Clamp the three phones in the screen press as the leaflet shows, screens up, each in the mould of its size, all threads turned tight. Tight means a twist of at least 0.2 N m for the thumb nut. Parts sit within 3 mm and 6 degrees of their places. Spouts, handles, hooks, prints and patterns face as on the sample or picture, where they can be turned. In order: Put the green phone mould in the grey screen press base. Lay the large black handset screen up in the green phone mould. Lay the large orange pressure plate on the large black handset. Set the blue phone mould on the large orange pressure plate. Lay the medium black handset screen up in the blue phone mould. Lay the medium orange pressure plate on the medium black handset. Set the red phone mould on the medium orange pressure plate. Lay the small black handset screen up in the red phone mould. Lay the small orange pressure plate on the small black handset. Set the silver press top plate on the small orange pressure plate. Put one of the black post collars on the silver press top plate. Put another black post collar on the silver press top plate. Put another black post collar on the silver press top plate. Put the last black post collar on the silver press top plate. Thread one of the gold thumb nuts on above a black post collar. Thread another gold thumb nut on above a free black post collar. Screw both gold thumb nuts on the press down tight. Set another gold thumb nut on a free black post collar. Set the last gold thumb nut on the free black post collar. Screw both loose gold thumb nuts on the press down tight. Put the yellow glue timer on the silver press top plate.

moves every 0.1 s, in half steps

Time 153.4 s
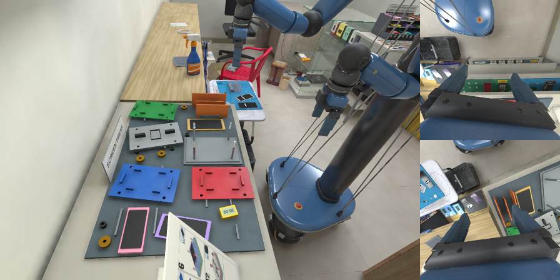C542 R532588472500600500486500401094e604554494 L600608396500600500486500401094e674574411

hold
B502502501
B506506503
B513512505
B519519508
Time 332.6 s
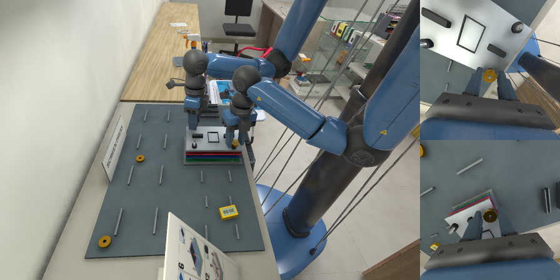C542 R492622405500600500518500598036e564575438 L528622382500600500593500536036e593578339

hold
hold
hold
hold
R502500501500508500500 L500500500500508500500
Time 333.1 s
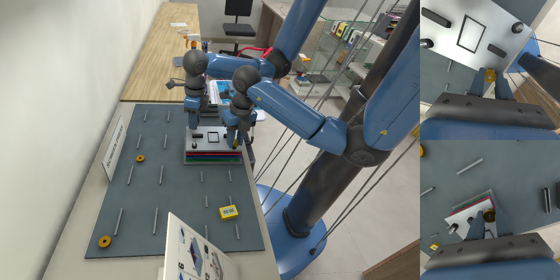C542 R492622405500600500518500598026e564575438 L528622382500600500593500536026e593578339

R502500501500548500500 L500500500500546500500
R502500501500590500500 L500500500500590500500
R500500500500608500500 L500500500500610500500
R500500500500612500500 L500500500500612500500
R500500500500614500500 L500500500500612500500
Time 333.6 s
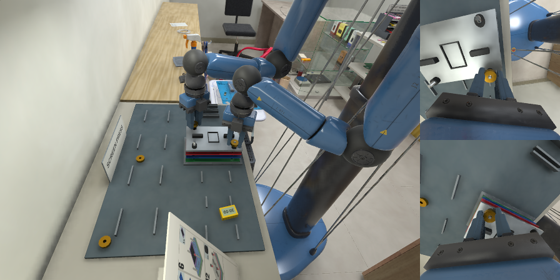C542 R492623405500600500581500559026e564575438 L528622382500600499592500461026e593578339

R500500500500614500500 L500500500500612500500
R500500500500612500500 L500500500501612498500
R500500500500606500500 L500500500501608498500
R500500500500582500500 L500500500500582500500
R500500500500554500500 L500500500500554500500
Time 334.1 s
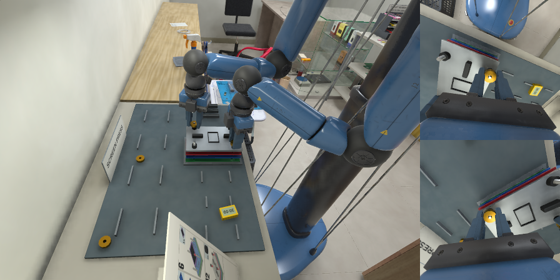C542 R492623405500600500595500469026e564575438 L528622382500600500522500402026e593578339

R500500500500546500500 L500500500500542500500
R500500500500486500500 L500500500500484500500
hold
hold
hold
hold
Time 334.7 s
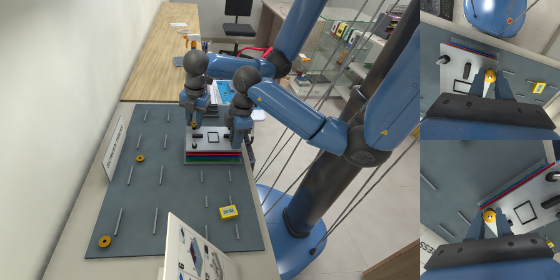C542 R492623405500600500595500467027e564575438 L528622382500600500520500402026e593578339

R500500500500546500500 L500500500500544500500
R500500500500592500500 L500500500500592500500
R500500500500612500500 L500500500500612500500
R500500500500608500500 L500500500500610500500
R500500500500568500500 L500500500500572500500
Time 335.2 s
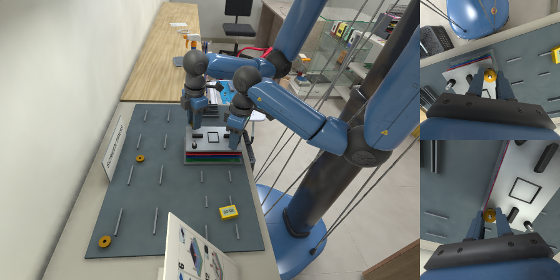C542 R492623405500600500549500413027e564575438 L528622382500600500451500413028e593578339

R502500501500526500500
L502500501500508500500
hold
L502500501500508500500
L502500501500542500500
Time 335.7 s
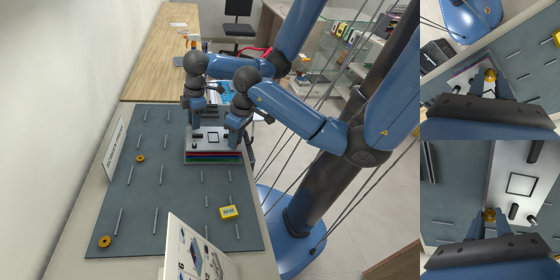C542 R492623405500600500541500409027e564575438 L528622382500600500439500421026e593578339

L500500500500570500500
L500500500500556500500
L502500501500528500500
hold
hold
